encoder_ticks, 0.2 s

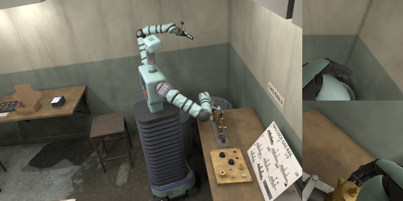R joints 42 52 -63 118 62 -115 141, 423 -222 81, 0 0 -100, 84 -54 0, 36, tips 12 14 105, 19 64 105, 3 63 105. L joints 9 145 25 111 -82 65 -59, 427 238 597, 65 -55 -53, -41 -84 36, 81, tips 13 10 103, 18 -89 104, 3 -89 105. Torso joints 375. Base. Camera -292 -1665 1287, 12 84 -53, 96 -24 -16
2530,2643,1326,3387,2748,735,3653,36,12,14,105,19,64,105,3,63,105,2146,3696,2336,3312,1115,2790,1375,81,13,10,103,18,-89,104,3,-89,105,375,0,0,2048

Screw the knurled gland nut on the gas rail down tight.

2534,2746,1288,3417,2604,1073,3292,47,12,9,105,18,70,105,3,69,105,2146,3696,2335,3314,1113,2788,1378,81,13,10,103,18,-89,104,3,-89,105,376,0,0,2048
